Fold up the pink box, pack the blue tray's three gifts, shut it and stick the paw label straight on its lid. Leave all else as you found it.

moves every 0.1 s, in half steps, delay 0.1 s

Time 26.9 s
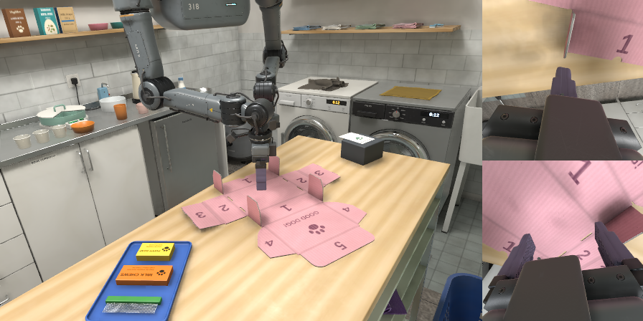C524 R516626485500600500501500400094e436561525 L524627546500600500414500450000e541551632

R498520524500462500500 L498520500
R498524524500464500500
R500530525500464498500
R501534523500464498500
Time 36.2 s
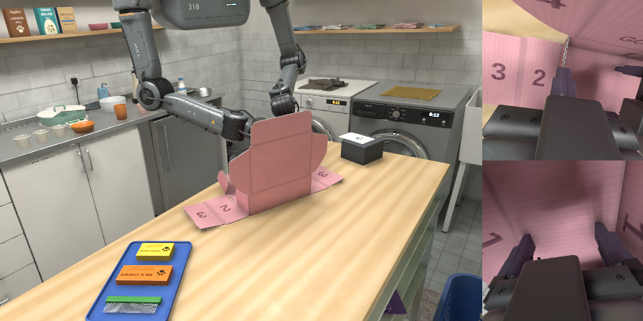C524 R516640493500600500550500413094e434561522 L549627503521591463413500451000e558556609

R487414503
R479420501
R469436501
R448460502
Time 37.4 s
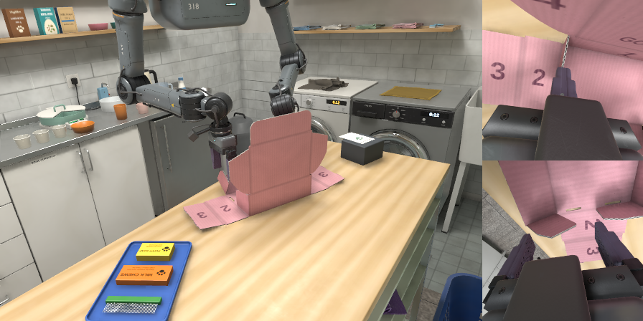C524 R487622494500600500550500413094e412559542 L549627503521591463413500451000e558556609

hold
hold
hold
R508510494500502500500
R516518485500504500500
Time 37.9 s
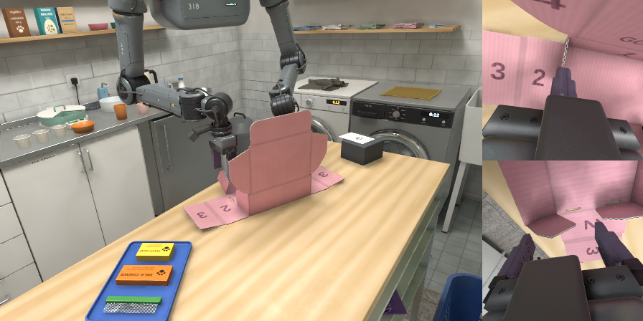C524 R488622493500600500549500413094e413560541 L549627503521591463413500451000e558556609

R518510477
R517498473
R520500468
R520502466
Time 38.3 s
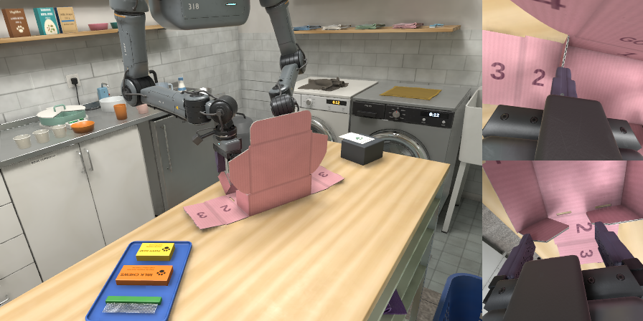C524 R492623488499600501548501412094e419561538 L549627503521590463413500451000e558556609

R518506465
R516510469498500500490
R512512474
R508514481498500500470
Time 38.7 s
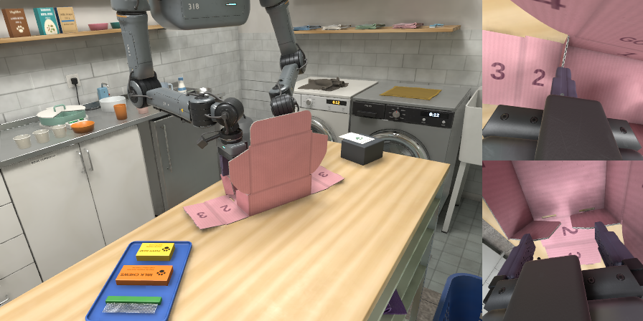C524 R496624481499600501548501412094e424561534 L549627503521591463413500451000e558556609

R504516491
R500518498498500500460
R498516501499500498469
R500514502499500498479 L504504501
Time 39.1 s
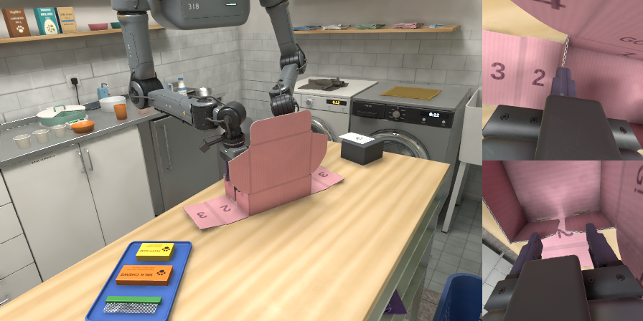C524 R496626480500600501548501412049e425561532 L549628503521591463413500451000e558556609

R498514501 L507486506
R500514502 L513468513
R498514501 L522468520505500503500
L531480524511500507500
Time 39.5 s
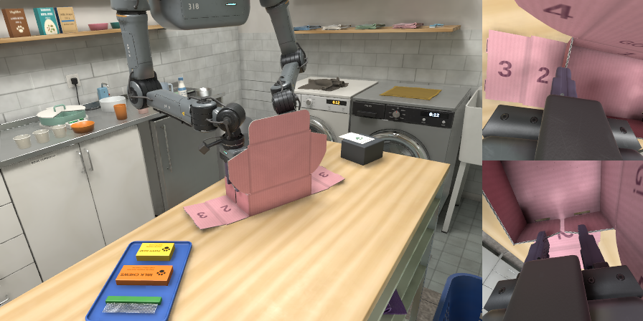C524 R496626480500600500548500412047e424561531 L552623506520591464413500451000e558555612

L548494534518500510500
L564506544524500512500
L572514552527502515500
R498514501500500500504 L576516555531502516500
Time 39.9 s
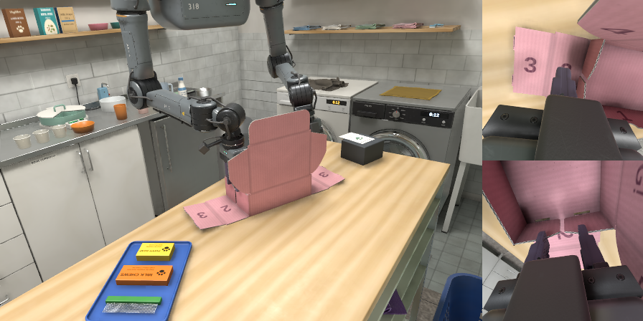C524 R496626480500600500548500412047e424561531 L566624516509598483412500452000e539559613

L574520554531500516500
L569524549529500515500
L560538541518500510500
L555552529507500504500
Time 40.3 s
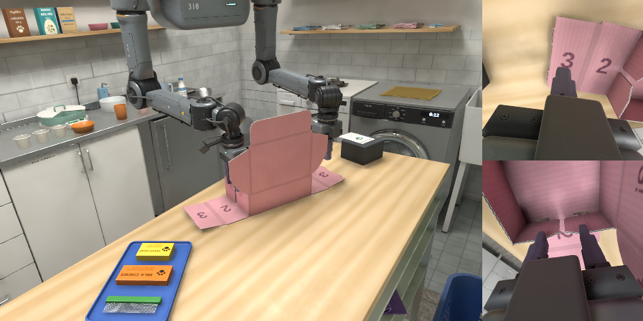C524 R496626480501600500548499412049e424561531 L578629525500600499412499452000e531561599

L544550523
L530536513
L513520507
hold
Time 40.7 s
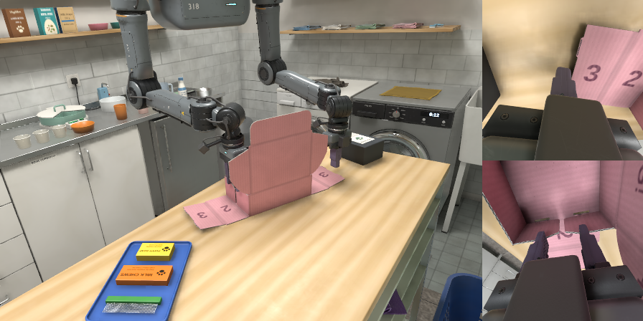C524 R496626480501600499548499412049e424561531 L585638529499600500412499452000e536561599

hold
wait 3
L500500498
hold
hold
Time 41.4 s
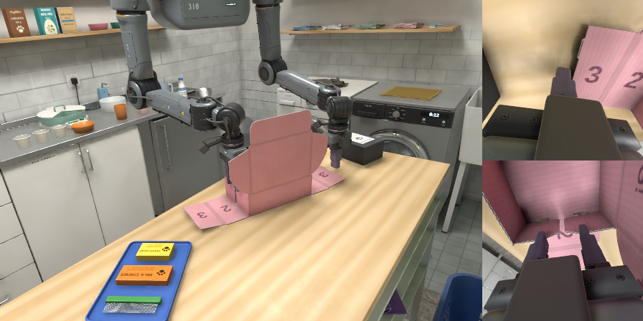C524 R496626480501600499548499412049e424561531 L585638528500600500412500452000e536561599

hold
L499520498
L497538493500502500500
L494530492
L490512491
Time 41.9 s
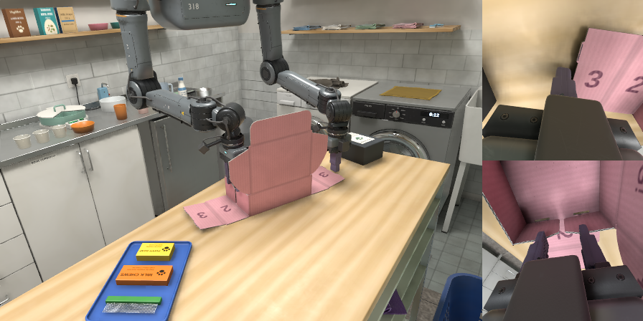C524 R496626480501600499548499412049e424561531 L584643527500600500412500453000e539561599

L487502495
L491498496
L491486496
L485472492500500500500
